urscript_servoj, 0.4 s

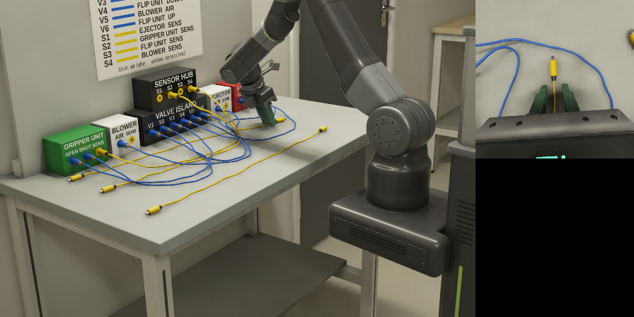R joints -3 47 82 -28 58 116, 602 -117 15, -5 -40 -91, -99 12 0, 26. Torso joints 406. Base. Camera -733 1213 589, 70 -63 -35, -68 -73 -4
servoj([-0.0536, 0.8288, 1.4283, -0.4871, 1.0183, 2.0312])
rq_move(195)
set_torso([0.406])
set_base([0.000, 0.000, 0.0000])

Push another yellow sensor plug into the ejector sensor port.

servoj([-0.0026, 0.8248, 1.4351, -0.4985, 0.9970, 1.9921])
set_base([0.000, 0.000, 0.0001])
